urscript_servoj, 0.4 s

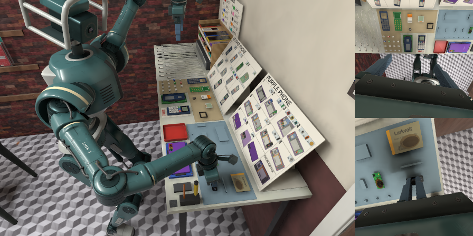R joints 74 47 -81 88 -107 75 -151, 558 -254 31, 23 5 -97, 21 -98 0, 11. L joints 155 45 -123 93 -47 106 -139, 381 263 401, 0 0 -100, 0 -100 0, 110. Torso joints 388. Base. Camera 488 -760 776, -9 75 -65, 99 11 -2
servoj([1.2932, 0.8196, -1.4085, 1.5282, -1.8725, 1.3094, -2.6385]) # right
rq_move(230) # right
servoj([2.7092, 0.7933, -2.1509, 1.6306, -0.8222, 1.8469, -2.4296]) # left
rq_move(0) # left
set_torso([0.388])
set_base([0.000, 0.000, 0.0000])

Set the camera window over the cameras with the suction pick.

servoj([1.3068, 0.8228, -1.4028, 1.5362, -1.8640, 1.3274, -2.6377]) # right
rq_move(255) # right
servoj([2.7103, 0.7943, -2.1508, 1.6318, -0.8221, 1.8473, -2.4291]) # left
set_base([0.000, 0.000, 0.0001])
